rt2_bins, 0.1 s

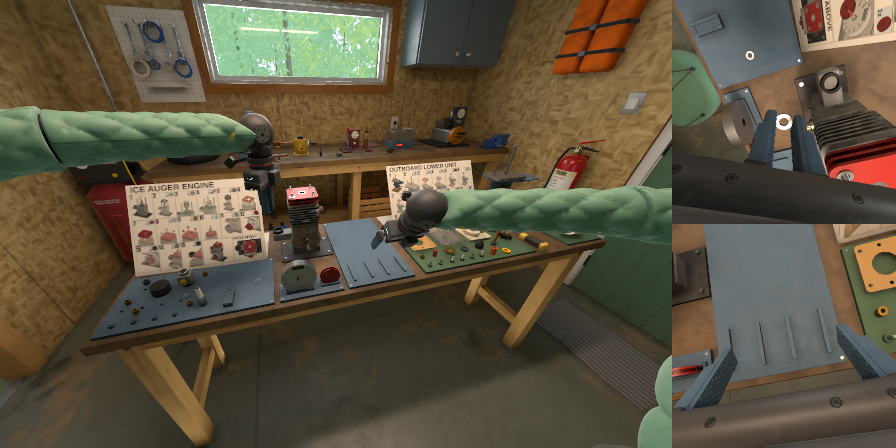R 648 -337 126, 57 -1 -82, -1 -100 0, 106. L 781 12 225, 0 0 -100, 86 -51 0, 17. Base. Camera 149 -27 517, 83 -22 -50, -26 -97 0

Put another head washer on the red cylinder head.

0 128 128 128 128 128 128 10 133 114 138 128 128 128 232 128 128 128
